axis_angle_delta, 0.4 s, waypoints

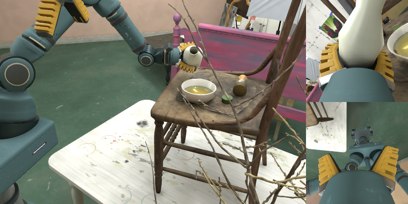R 388 63 1387, 0 0 -100, 0 -100 0, 87. L 549 632 1138, 97 26 0, 15 -58 -80, 68. Camera 795 -437 1557, -32 80 -50, 93 37 -1

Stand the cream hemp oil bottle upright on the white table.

right position: 0.0 0.0 0.0
left position: -7.8 -2.4 1.1; rotation: -0.96 -0.26 -0.02 25.7; gripper: 5.9
